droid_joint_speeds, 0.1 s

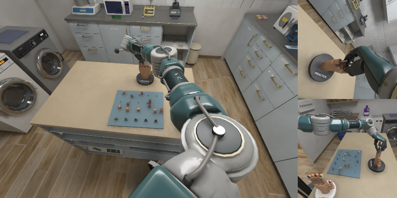R joints 76 41 -87 32 45 -67 53, 649 -575 185, -27 -23 -93, 58 -82 4, 10, tips 15 35 124, 24 59 125, 7 60 125, -10 43 56, -22 42 51. Torso joints 883. Base. Camera 106 -60 716, 41 -44 -80, -73 -68 0

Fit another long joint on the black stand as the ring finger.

[-0.01, -0.04, -0.02, -0.07, -0.04, 0.01, 0.01, 1.00, 0.000, 0.000, 0.000, 0.000, 0.000, 0.000, 0.000, 0.000, 0.000, 0.000, 0.000, 0.000, 0.000, 0.000, 0.000, 0.000, 0.000, 0.000, 0.00]
